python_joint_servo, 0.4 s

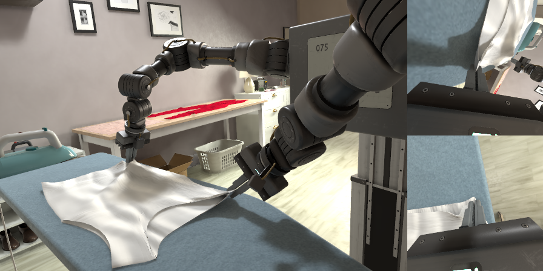R joints 109 58 -131 94 -71 -15 20, 510 -584 979, 13 -40 -91, -96 -26 -3, 3. L joints 98 9 -128 125 -5 -37 -165, 405 -84 996, 24 -73 -64, 20 -61 77, 2. Torso joints 798. Camera 759 441 1275, -47 -86 -22, -86 50 -8
right.servo_j([1.901, 1.008, -2.288, 1.632, -1.247, -0.270, 0.342])
right.gripper.move(0.003)
left.servo_j([1.715, 0.158, -2.240, 2.180, -0.087, -0.639, -2.876])
left.gripper.move(0.002)
torso.move(0.798)

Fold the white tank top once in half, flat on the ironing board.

right.servo_j([1.899, 1.008, -2.288, 1.624, -1.243, -0.265, 0.330])
right.gripper.move(0.000)
left.servo_j([1.722, 0.159, -2.232, 2.182, -0.095, -0.634, -2.825])
left.gripper.move(0.000)
